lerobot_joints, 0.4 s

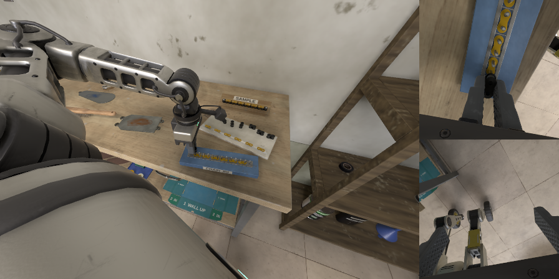R joints -24 127 36 113 -57 82 -140, 373 -279 236, 0 0 -100, 0 -100 0, 110. L joints 109 77 -121 135 -96 79 -4, 301 280 59, 0 0 -100, -88 -47 0, 13. Torso joints 434. Base. Head 39 48. Camera 102 49 426, 53 42 -74, 62 -78 0
{"right_j1.pos": -24.4, "right_j2.pos": 127.3, "right_j3.pos": 35.6, "right_j4.pos": 113.4, "right_j5.pos": -56.9, "right_j6.pos": 82.0, "right_j7.pos": -139.7, "right_grip.pos": 100, "left_j1.pos": 109.2, "left_j2.pos": 76.6, "left_j3.pos": -120.6, "left_j4.pos": 135.3, "left_j5.pos": -95.5, "left_j6.pos": 78.7, "left_j7.pos": -4.0, "left_grip.pos": 11, "t1.pos": 433.9, "forward.pos": 0.0, "left.pos": 0.0, "turn_left.pos": 0.0, "pan.pos": 38.6, "tilt.pos": 47.7}

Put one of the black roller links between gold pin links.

{"right_j1.pos": -24.4, "right_j2.pos": 127.3, "right_j3.pos": 35.6, "right_j4.pos": 113.5, "right_j5.pos": -56.9, "right_j6.pos": 82.0, "right_j7.pos": -139.6, "right_grip.pos": 100, "left_j1.pos": 108.7, "left_j2.pos": 76.1, "left_j3.pos": -120.8, "left_j4.pos": 135.0, "left_j5.pos": -96.0, "left_j6.pos": 78.1, "left_j7.pos": -4.3, "left_grip.pos": 0, "t1.pos": 433.9, "forward.pos": -0.2, "left.pos": 0.0, "turn_left.pos": 0.0, "pan.pos": 38.6, "tilt.pos": 47.7}
